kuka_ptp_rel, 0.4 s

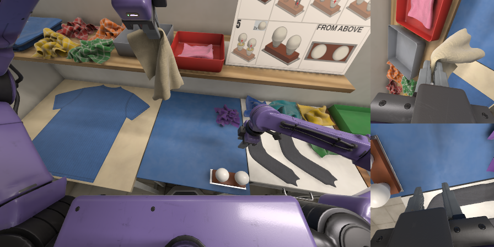R joints 98 79 70 133 -69 -96 5, 368 -275 138, 0 0 -100, 98 -20 0, 36. L joints 123 29 111 99 -37 -139 32, 455 74 572, 61 -2 -79, -79 2 -61, 10. Torso joints 752. Base. Head 0 57. Camera 119 0 695, 54 0 -84, 0 -100 0

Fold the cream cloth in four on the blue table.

R: PTP_REL {A1 -0.06, A2 -0.03, A3 -0.02, A4 -0.08, A5 -0.07, A6 0.08, A7 -0.07}
L: PTP_REL {A1 -4.59, A2 -10.11, A3 4.39, A4 -9.96, A5 -20.52, A6 6.67, A7 -13.12}
L: GRIP(7.2)
